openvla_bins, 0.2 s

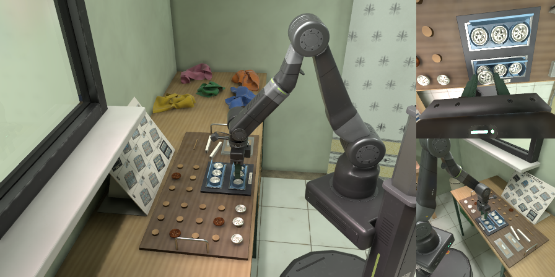R 113 125 1397, 4 85 53, 17 -53 83, 37. Base. Camera 938, -5 -84 -53

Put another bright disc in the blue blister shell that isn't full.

136 113 158 128 128 128 82 128 128 128
